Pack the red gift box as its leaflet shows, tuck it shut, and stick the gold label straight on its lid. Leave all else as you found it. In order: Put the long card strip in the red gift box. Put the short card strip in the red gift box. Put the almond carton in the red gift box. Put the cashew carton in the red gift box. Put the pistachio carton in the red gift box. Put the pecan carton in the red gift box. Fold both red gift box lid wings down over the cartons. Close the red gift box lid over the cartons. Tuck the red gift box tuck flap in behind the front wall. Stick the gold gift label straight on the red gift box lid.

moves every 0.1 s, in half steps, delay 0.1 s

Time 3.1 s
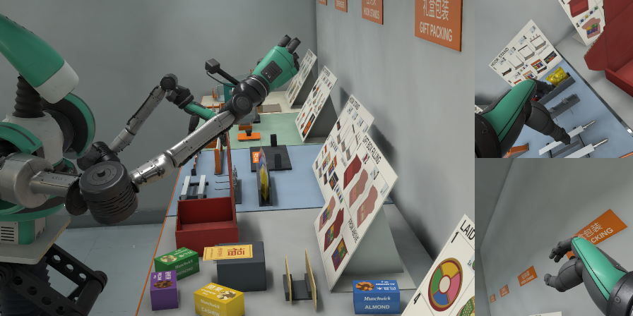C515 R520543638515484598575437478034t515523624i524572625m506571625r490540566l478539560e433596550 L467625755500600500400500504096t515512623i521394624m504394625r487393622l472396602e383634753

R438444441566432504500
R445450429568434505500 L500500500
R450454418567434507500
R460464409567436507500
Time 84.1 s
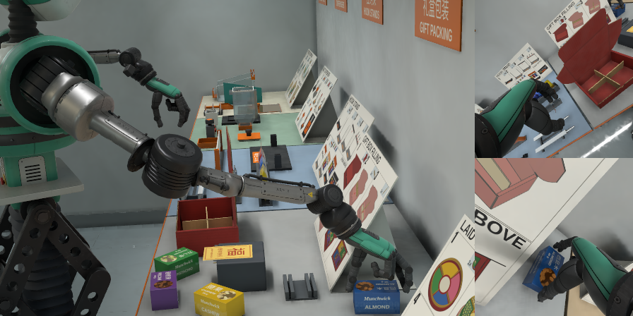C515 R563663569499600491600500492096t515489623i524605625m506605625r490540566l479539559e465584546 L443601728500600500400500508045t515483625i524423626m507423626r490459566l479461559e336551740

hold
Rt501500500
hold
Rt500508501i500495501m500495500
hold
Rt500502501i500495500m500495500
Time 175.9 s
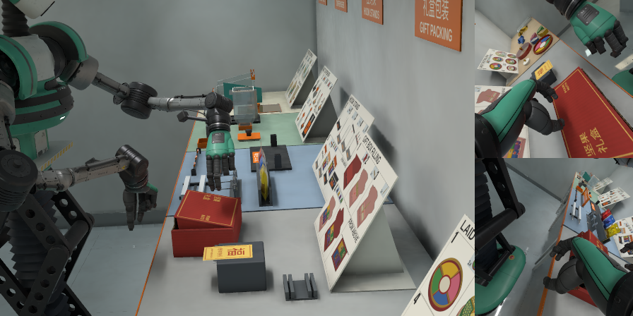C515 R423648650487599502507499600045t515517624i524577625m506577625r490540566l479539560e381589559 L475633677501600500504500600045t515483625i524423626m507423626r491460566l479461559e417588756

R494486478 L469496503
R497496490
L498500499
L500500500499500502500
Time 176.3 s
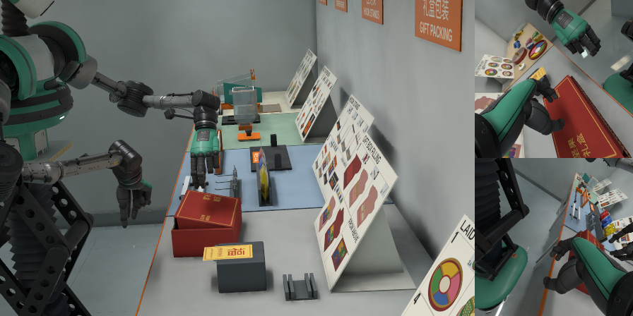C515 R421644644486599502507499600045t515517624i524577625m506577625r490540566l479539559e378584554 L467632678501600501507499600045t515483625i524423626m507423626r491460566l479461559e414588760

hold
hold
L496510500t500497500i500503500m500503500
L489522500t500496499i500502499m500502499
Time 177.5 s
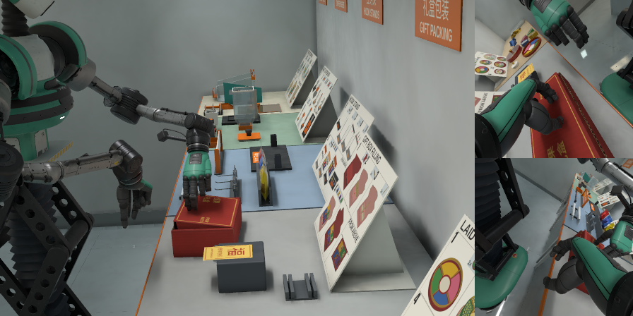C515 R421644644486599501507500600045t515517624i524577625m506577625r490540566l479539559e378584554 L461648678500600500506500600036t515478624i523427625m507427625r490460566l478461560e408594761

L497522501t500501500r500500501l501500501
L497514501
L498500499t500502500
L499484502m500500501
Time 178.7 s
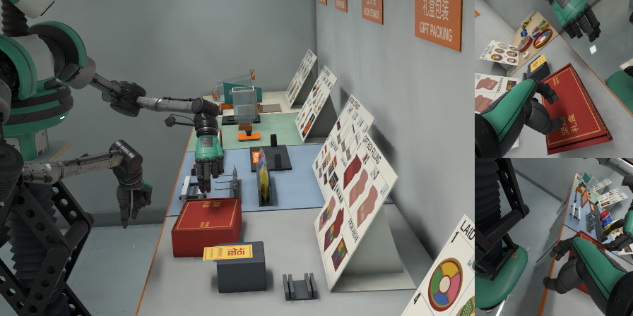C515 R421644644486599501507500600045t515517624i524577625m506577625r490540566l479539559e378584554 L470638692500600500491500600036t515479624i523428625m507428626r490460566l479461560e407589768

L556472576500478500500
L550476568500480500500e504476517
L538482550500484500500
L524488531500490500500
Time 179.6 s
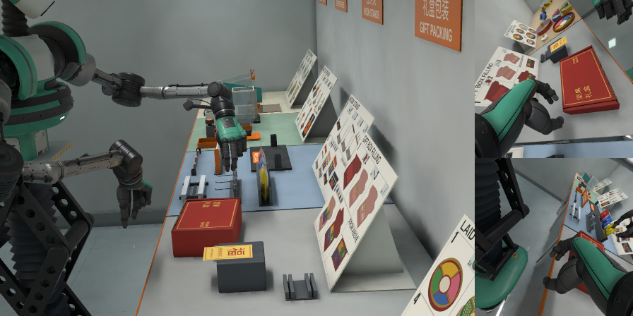C515 R421644644486599501507500600045t515517624i524577625m506577625r490540566l479539559e378584554 L485631711500600500472500596036t515479624i523428625m507428626r490460566l479461560e407583773

hold
R496498505506506496500t500505500i500495500m501495500
R493494512514512493500i500490500m501491500
R489488522527522487500i500495500m500496500
R490484526538532481500t500504500i500495500m500496500
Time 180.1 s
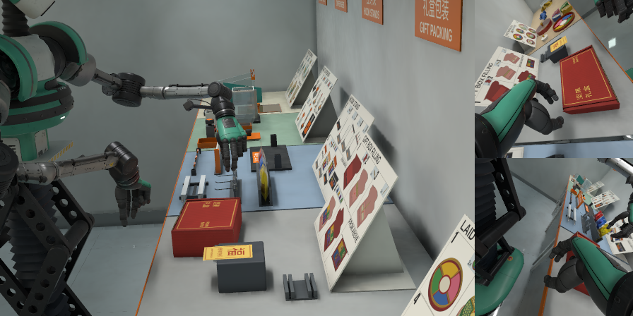C515 R421644646490599508513493599035t515521624i524570625m507570625r490540566l479539559e376583553 L485631711500600500472500596036t515479624i523428625m507428626r490460566l479461560e407583773

R498482521542542476500
R510484513543546474500t500504500
R523486503538548474500t500501500m500500501
R532490491533548477500t500499500
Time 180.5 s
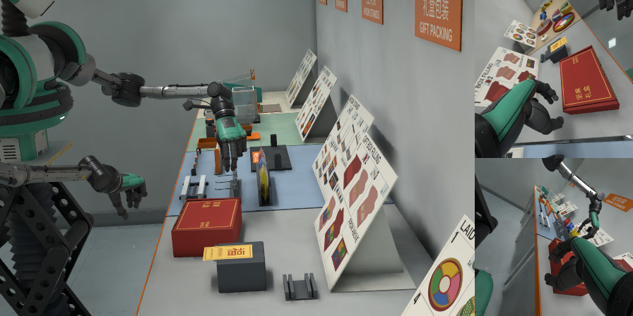C515 R422640651512593536536463585028t515524624i524567625m507568625r490540566l479539559e365577548 L484631711500600500472500596036t515479624i523428625m507428626r490460566l479461560e407583773

R537492483530544478500t500501500m500499500
R540496475526542478500t501506499i500497500m500497499r500500498l500500499
R546502465523544479500t500502500i500500501m500499500r500500499l500501500
R555508449521552480500t500503500i500499500m500498500e403568558
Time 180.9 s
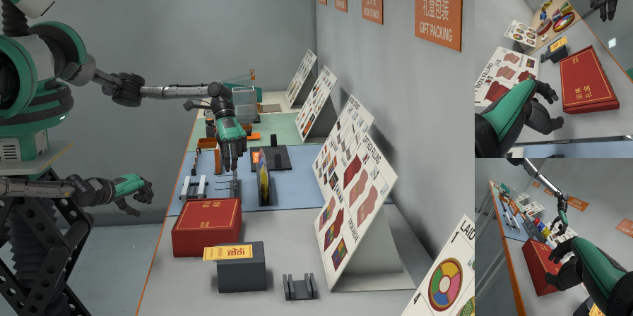C515 R431638647537581546552441562024t515527624i524566625m507567625r490540565l479539559e354580549 L485631711500600500472500596036t515479624i523428625m507428626r490460566l479461560e407583773

R565514434520558478500t500499501i500501500m500501500r500500501l500500501e408574573
R568520422515560478500
R570524418511558478500
R567528415507556481500i500501500
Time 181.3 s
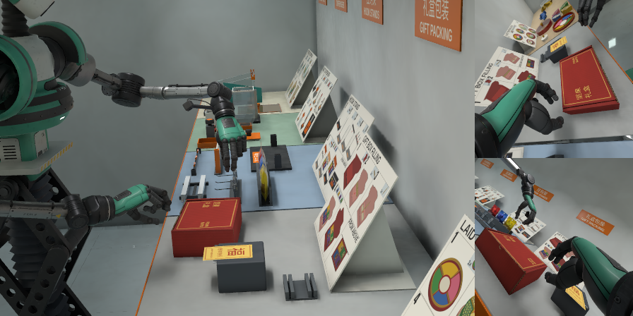C515 R444640634564568536560427532025t515527625i524567626m507567625r490540566l479539560e337593561 L484631711500600500472500596036t515479624i523428625m507428626r490460566l479461560e407583773

R562530415505554483500
R557530417502550486500
R552528424501546487500
R540522443499536491500
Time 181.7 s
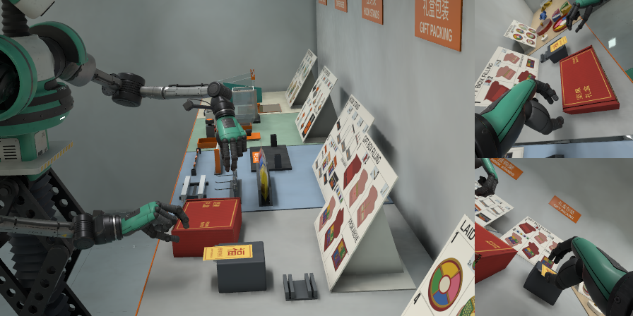C515 R457645616580559512558419508026t515526625i524567626m507568625r490540566l479539560e332604577 L485631711500600500472500596036t515479624i523428625m507428626r490460566l479461560e407583773

R526516463499524493500
R511508483
R505502493
hold
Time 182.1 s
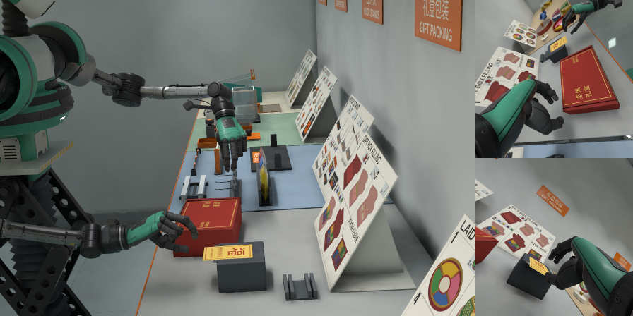C515 R462648609583555501555417500026t515526625i524567626m507568625r490540566l479539560e334610585 L485631711500600500472500596036t515479624i523428625m507428626r490460566l479461560e407583773

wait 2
R502506501
R507516499
R514528497
R522534498
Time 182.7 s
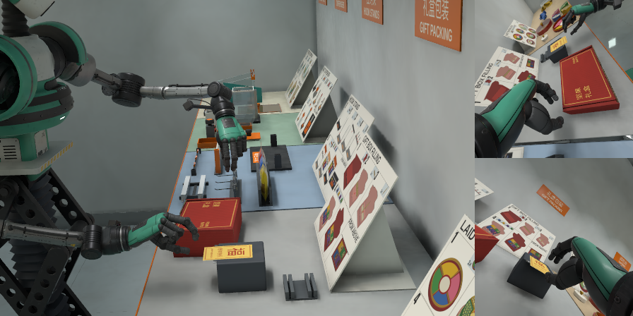C515 R462650609583556500556417500026t515526625i524567626m507568625r490540566l479539560e335610585 L485631711500600500472500596036t515479624i523428625m507428626r490460566l479461560e407583773

R529530499
R532518500
R532506500
R529502499
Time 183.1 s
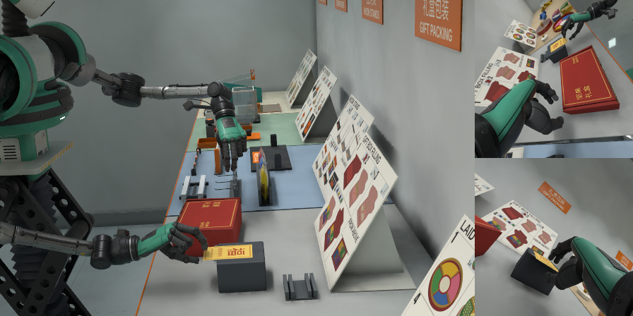C515 R468655609583555501555417500026t515526625i524567626m507568625r490540566l479539560e342613585 L485631711500600500472500596036t515479624i523428625m507428626r490460566l479461560e407583773

R522500498
R513500499
hold
hold
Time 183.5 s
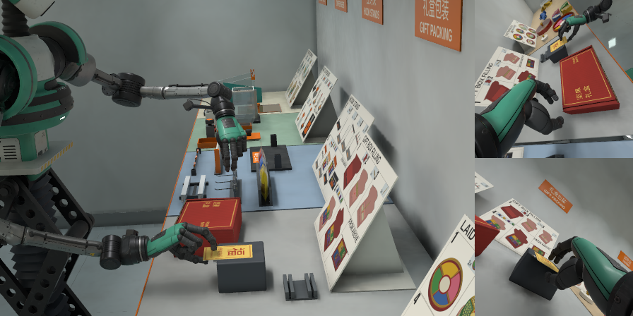C515 R473656609583556501556417500026t515526625i524567626m507568625r490540566l479539560e346614586 L485631711500600500472500596036t515479624i523428625m507428626r490460566l479461560e407583773

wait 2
Rt500504500i500497500m500498500
Rt500506500i500494500m500495500
Rt500506500
R500500500500498500500t500506500i500494500m500495500
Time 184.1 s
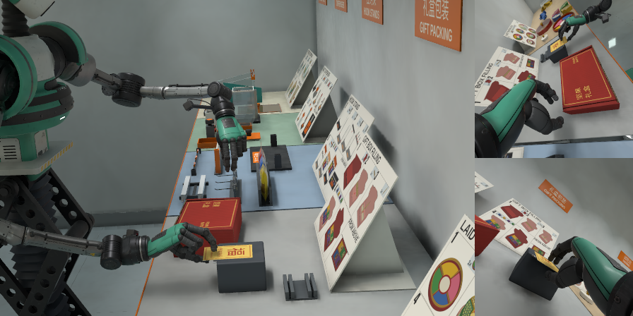C515 R473656609583556501556417500018t515531625i524563626m507564625r490540566l479539560e346614586 L485631711500600500472500596036t515479624i523428625m507428626r490460566l479461560e407583773

Rt500505500i500494500m500495500
R500498500t500506500i500494500m500495500
Rt500506500i500494500m500495500
Rt500506500i500494500m500495500
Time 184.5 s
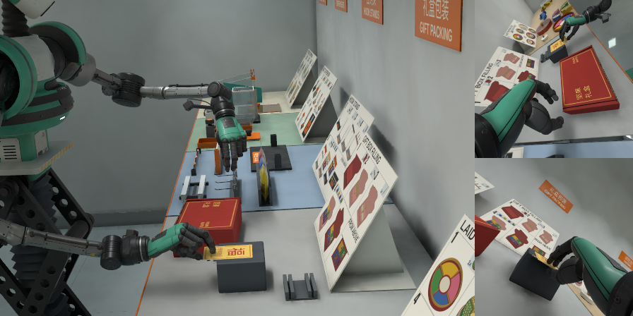C515 R473656609583556501556417501005t515537625i524556626m507558625r490540566l479539560e347614586 L485631711500600500472500596036t515479624i523428625m507428626r490460566l479461560e407583773

Rt500505499i500499499m500495500
Rt500503499i499497499m500499500
Rt500507498i498494498m499498499r500500499l500500499
Rt501511496i498491497m499496497r500500497l500500497
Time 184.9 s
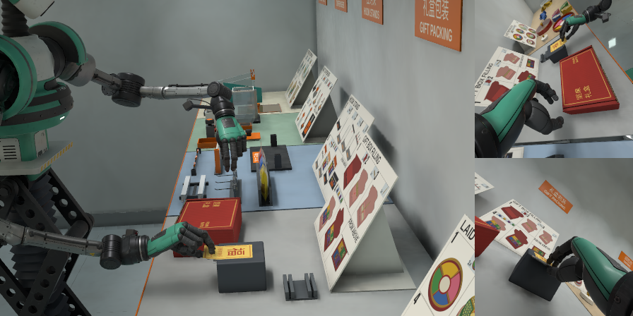C515 R473655609583555501555417501001t515540625i524556626m507556626r490540566l479539560e346614586 L484631711500600500472500596036t515479624i523428625m507428626r490460566l479461560e407583773

Rt501513496i498490497m499494497l501500497
Rr500500497
Rr500500497l501501497
Rt501510496r500500497
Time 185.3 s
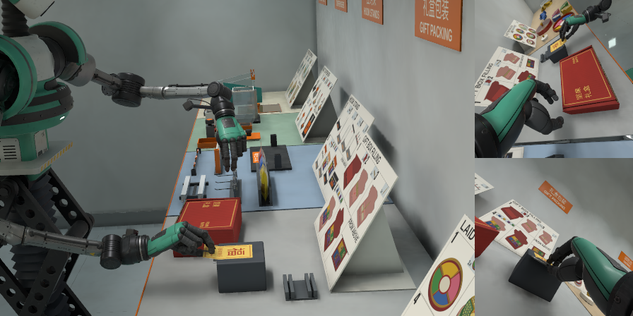C515 R473655609583555501555417501000t515542624i524555627m506555625r490540563l479539557e346614586 L484631711500600500472500596036t515479624i523428625m507428626r490460566l479461560e407583773

Rr500500497l500500498
Rr500500497l500500498
Re507496488
R500504500r500501498l500501498e516488470
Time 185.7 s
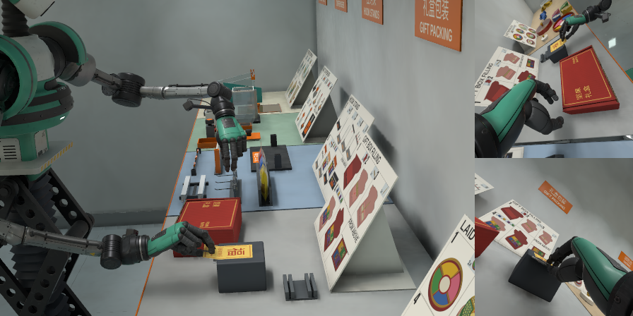C515 R473655609583555501555417501000t515542624i524555627m506555625r491540559l479540553e346614586 L485631711500600500472500596036t515479624i523428625m507428626r490460566l479461560e407583773

Re524482456
Re530478452
Rr499501499l500501499e534476453
Re538474455
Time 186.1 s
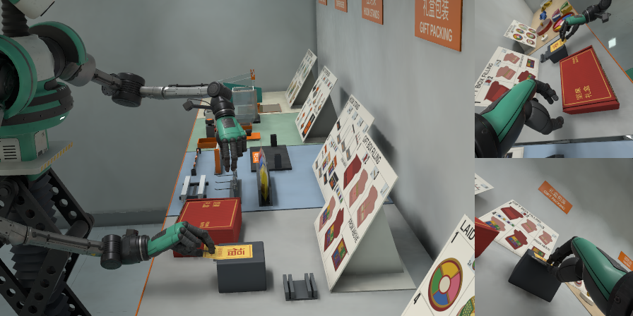C515 R473655609584555501555416501000t515542624i524555627m506555625r491541557l479541552e351610578 L484631711500600500472500596036t515479624i523428625m507428626r490460566l479461560e407583773

Re539474457
Rr500502499e542472461
Re543472463
Re542472470
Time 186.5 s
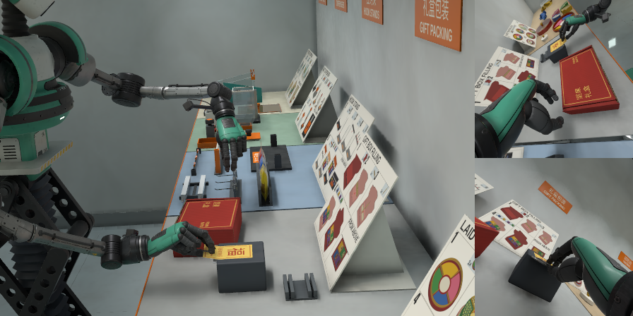C515 R473655609584555501555416501000t515542624i524555627m506555625r490542556l478542551e358605569 L484631711500600500472500596036t515479624i523428625m507428626r490460566l479461560e407583773

R500498500
R500488500
R500472500i498490496
R498454499e494478476
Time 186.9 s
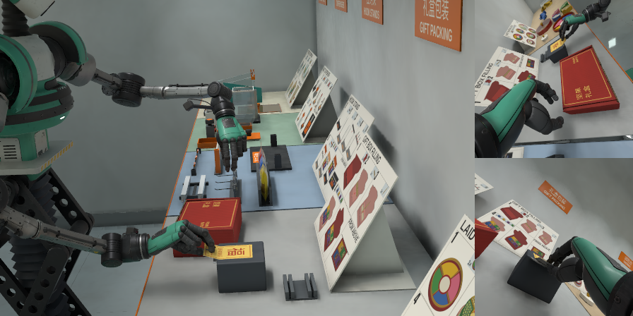C515 R473654609583555501555417501000t515542624i524554626m506554625r490543556l478542551e363601565 L485631711500600500472500596036t515479624i523428625m507428626r490460566l479461560e407583773

R497434501e493470469
R497424503e493468469
R498424510i498494498
R499430523500502500500
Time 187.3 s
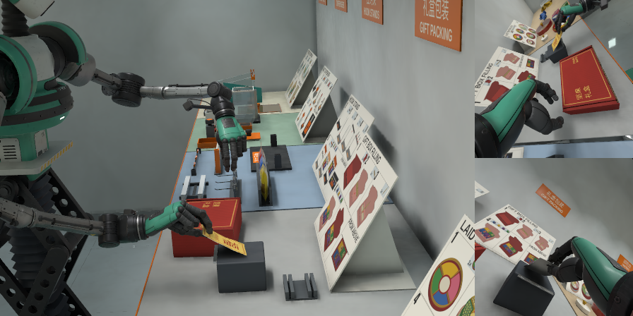C515 R472641609583556501556417501000t515542624i524552626m506554625r490543556l478542551e362596560 L484631711500600500472500596036t515479624i523428625m507428626r490460566l479461560e407583773

R496444552499502497500
R492460583500502496500
R489476603500502496500
R488486610501504496500
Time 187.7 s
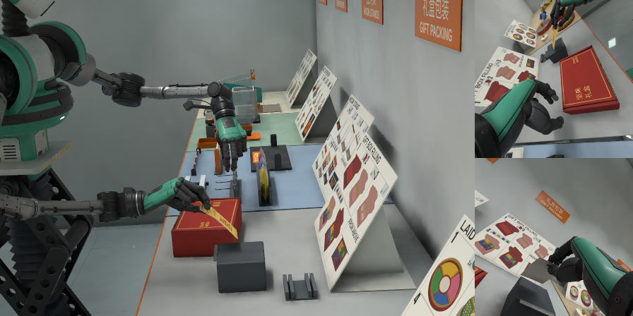C515 R471630621584555500555416500000t515542624i524552626m506554625r490543556l478542551e361597561 L485631711500600500472500596036t515479624i523428625m507428626r490460566l479461560e407583773

R488496611501504498500e517558571
R488500611501504498500
R489504612500502496500
R488506610500502496500
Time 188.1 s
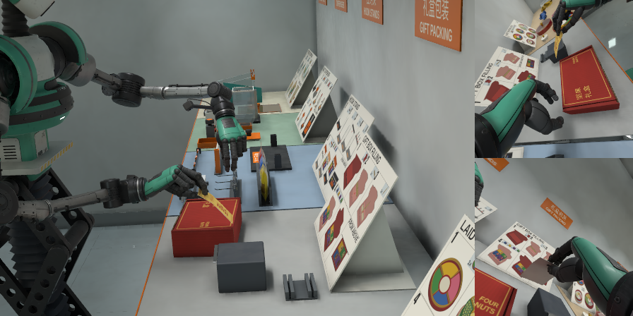C515 R469629643585553498553415498000t515542624i524552626m506554625r490543556l478542551e364609575 L485631711500600500472500596036t515479624i523428625m507428626r490460566l479461560e407583773

R488510610
R488512610501502498500
R488518605501502498500e521524588
R491522593499502497500e522514580
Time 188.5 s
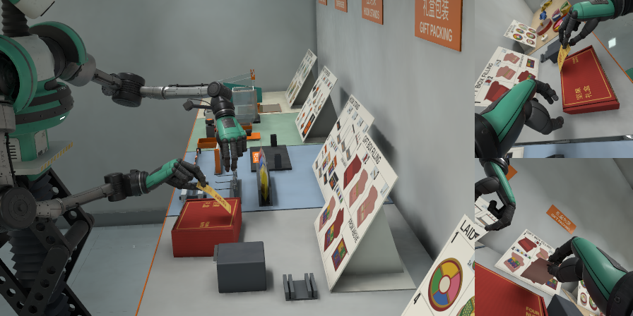C515 R467631666586551496551414498000t515542624i524552626m506554625r490543556l478542551e366617594 L485631711500600500472500596036t515479624i523428625m507428626r490460566l479461560e407583773

R494522562499502497500e520506551
R496520531e517500526
R493526512e509500510
R489530511e502502512
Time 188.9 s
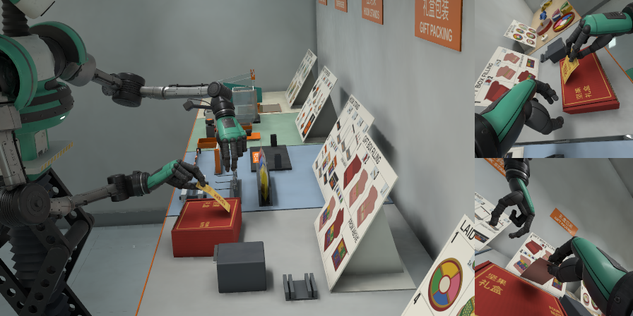C515 R465636677587550495550413497000t515542624i524552626m506554625r490543556l478542551e370619605 L485631711500600500472500596036t515479624i523428625m507428626r490460566l479461560e407583773

R484532509t501509497i498493497m500495497e496502509
R481528505
R484518502
R491510501
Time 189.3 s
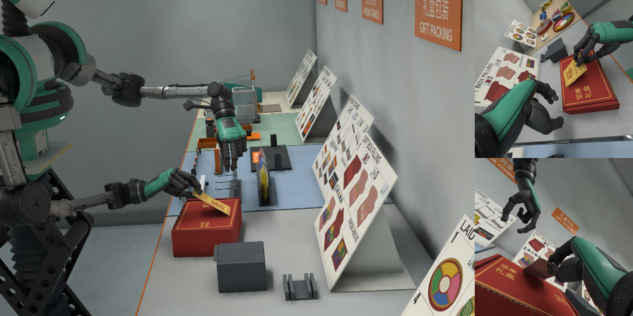C515 R462642678587550495550413497000t515542624i524552626m506554625r490543556l478542551e370619607 L485631711500600500472500596036t515479624i523428625m507428626r490460566l479461560e407583773

R496506500
R498502499
hold
hold
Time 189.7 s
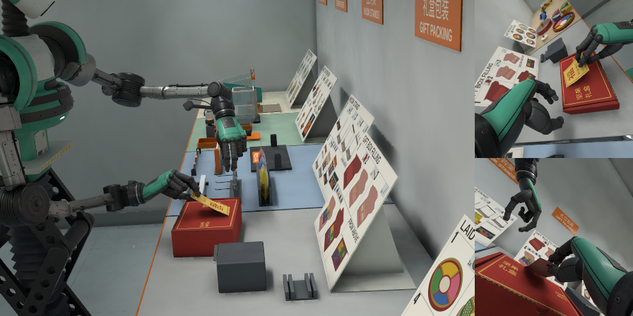C515 R461643678587550495550413497000t515542624i524552626m506554624r490543556l478542551e369619607 L485631711500600500472500596036t515479624i523428625m507428626r490460566l479461560e407583773

R500500500
hold
hold
hold
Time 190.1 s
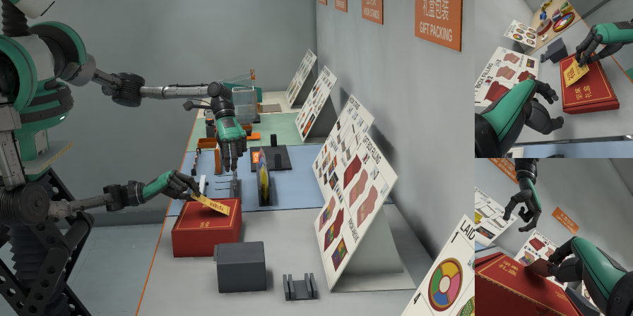C515 R461643678587550495550413497000t515542624i524552626m506554624r490543556l478542551e369619607 L485631711500600500472500596036t515479624i523428625m507428626r490460566l479461560e407583773

R501500498503502499500 L499506487500504500500
R501500498504502500500 L496512468500508500500
R503502497509504499500 L490524438500518500500
R502504494512506498500 L487532415500524500500
R500512496510504496500 L485538399500528500500
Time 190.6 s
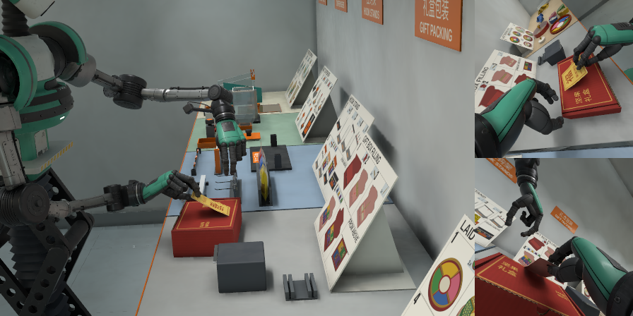C515 R462643678587550495549413494000t515542624i524552626m506554624r490543556l478542551e369619608 L484634705500600500478500597036t515479624i523428625m507428626r490460566l479461560e409585770

R494518498504502495500 L483540396500530500500
R491520501500500494500 L485542399501530498500
R491520501500500496500 L486542410501526498500
R491520501500500496500 L490540440500516500500
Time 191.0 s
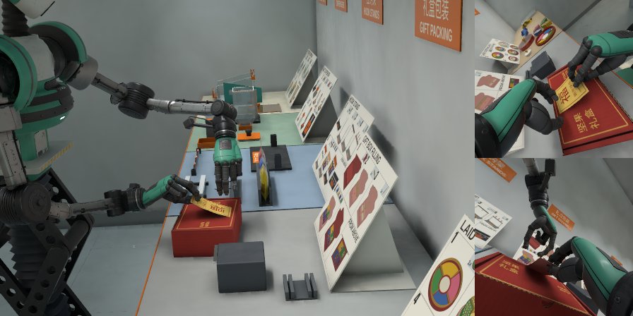C515 R461646678588547496546412489000t515542624i524552626m506554624r490543556l478542551e369619610 L481642685500600500498500600036t515479624i523428625m507428626r490460566l479461560e416590756

R493518501500500496500 L495536470500508500500
R493512501 L499532491
R497508501499500497500 L499528497
L499520502
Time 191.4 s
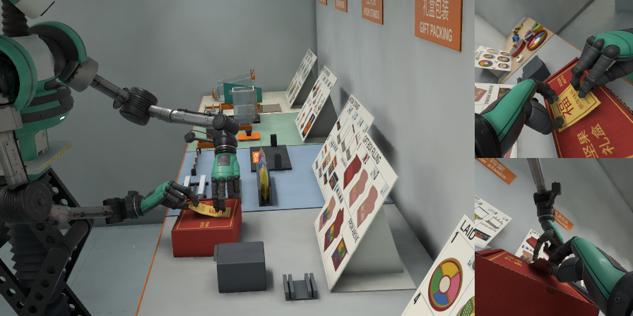C515 R459649678590544496544411489000t515542624i524552626m506554624r490543556l478542551e370619611 L480650676500600500506500600036t515479624i523428625m507428626r490460566l479461560e418592748

L498512499
hold
L499506502
hold
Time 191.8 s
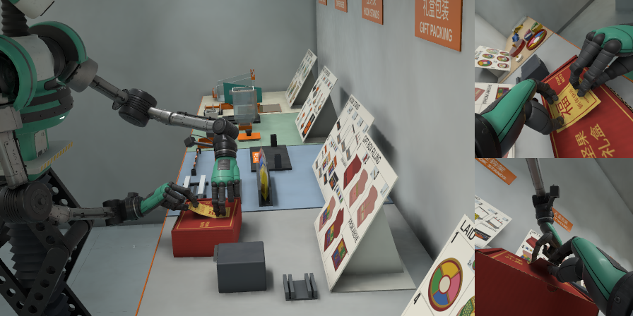C515 R459650678590544495543410490000t515542624i524552626m506554624r490543556l478542551e370619612 L480652676500600500506500600035t515479624i523428625m507429625r490460566l479461560e417593747

Lm500498501
Lm499497501
Rt501505499i499496499m500497499
R500498500t499500500i500499500m500499500 Lt500500501
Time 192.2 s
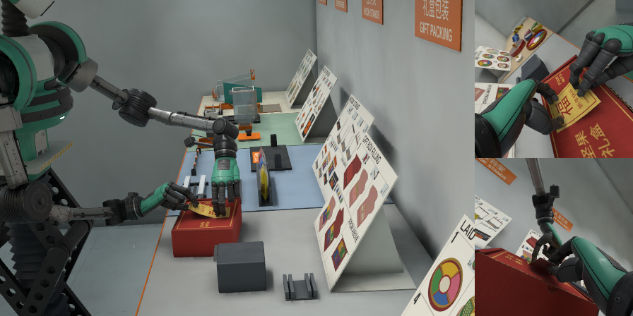C515 R459650678590544495543410490000t515542624i524552626m506554624r490543556l478542551e370619612 L480652676500600500506500600035t515479624i523428625m506429625r490460566l479461560e417593747

R500496500t500499500i500501500m500501500 Lm500497501
R500496500t500498500i500502500m500502500
R500496500t500498500i500503500m500503500
R500496500t500498500i500503500m500503500
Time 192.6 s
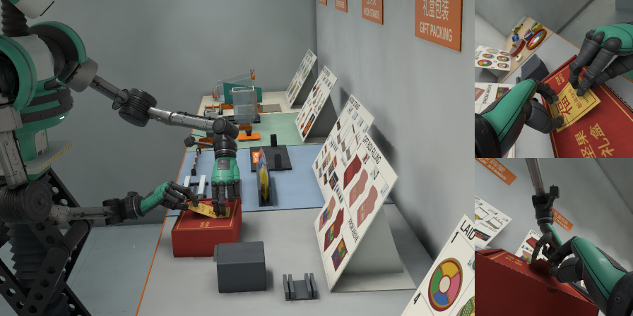C515 R459649678590544495543410490000t514540625i524553626m506555625r490543556l478542551e370619611 L480652676500600500506500600035t515478625i523428625m506428625r490460566l479461560e417593748

R500494500t501491499i500509499m500508500r500498503l500499501 Lt500501500
Rt501491499m500506500r500497504l501498505
R497496501t501492499i500506500r500498506l500499504 Lm500497501
R495498502t501496499l500499503 Lt500501500m500497502
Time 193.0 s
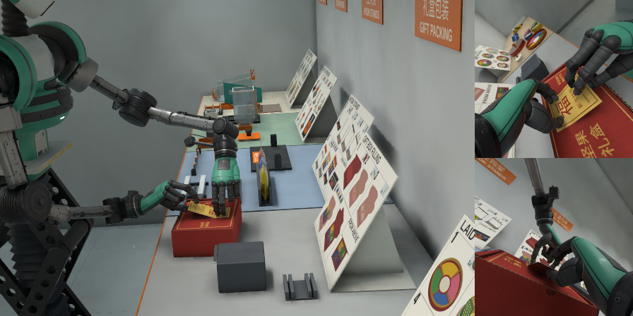C515 R460648678590544495543410490015t514531624i524561625m506562625r490541559l478540553e370619611 L480652676500600500506500600035t515478625i523428625m506428625r490460566l479461560e417593748

R491498501r500500502l500500502
R488500502t501501499r500500502
R488498502t501502500r500500502l501500502 L499506502500500500500
R490498503t501503500r500500502
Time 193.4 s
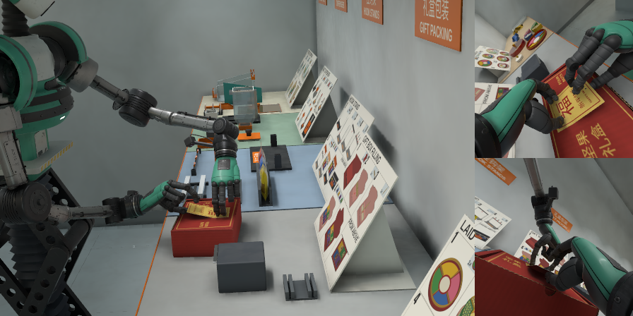C515 R459648678590544495543410490021t515527624i524563625m506563625r490540563l478540557e369620611 L480652676500600500506500600036t515479625i523428625m506428625r490460566l479461560e417593748

R488498502t501503500r500500502l500500502
R488500504t501503500r500500502
R488498504t501503500 Lm500497501
R488498504t500504500
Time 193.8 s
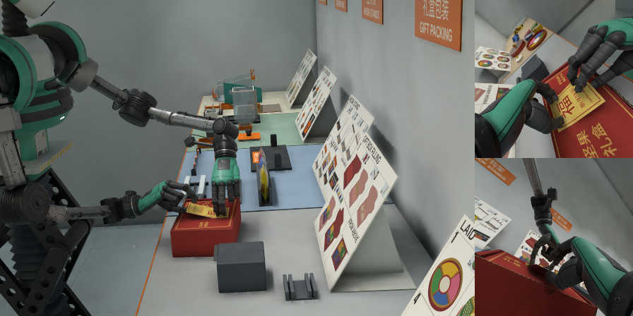C515 R458648678590544495543410490019t515528624i524563625m506563625r490540566l478540559e368620611 L480652676500600499506501600036t516479625i523428625m506428625r490460566l479461560e417593748

R487498501
R487500501 Lt499500499
R485500500t500502499
R484500502 Lt498500500
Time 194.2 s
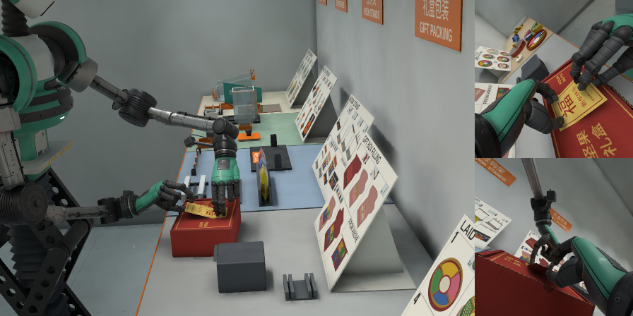C515 R456648678590544495543410490017t515531625i524563625m506563625r490540566l478540559e367620610 L480652676500600499506501600036t516479624i523428625m506427625r490460566l479461560e417593748

R486500503e500500496
Lt500498500i500501500m500501500l500500499
R496498500t500501500 Lt501493499i500503500m500504499r500500498l500500498
Lt501490498i500505499m500506498r500500497l500500497
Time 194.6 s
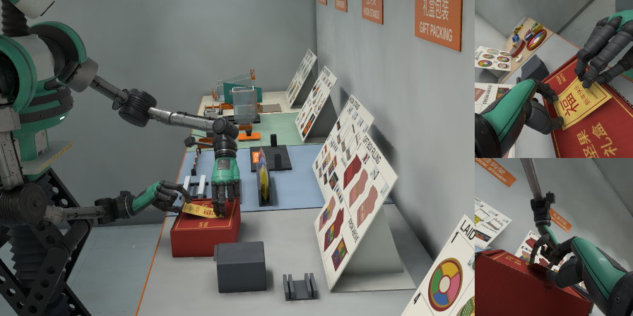C515 R454648678590544495543410490016t515532624i524563625m506563625r490540566l478540559e367620610 L480652676500600499506501600036t515478624i523428625m506427625r490460566l479461560e417593748

Rt500499500 L499506502t501492499i500503499m500504499r500500497
Lt500498500i500501500m500501500r500500497l501500497
Lt499509502i500496501m500496502r500500502l500500502
Lt499511501i500495501r500500502l500500502
